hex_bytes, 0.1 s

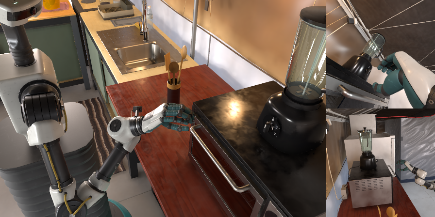R 75 553 636, 95 26 -17, 26 -97 -3, 38, tips 15 20 124, 21 73 126, 4 74 125, -12 74 122, -27 76 110. Camera 886, 0 62 79, 100 0 0

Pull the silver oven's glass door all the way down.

7F77357DC79C82C7B89B1800800800800800800800800800800800800800800800
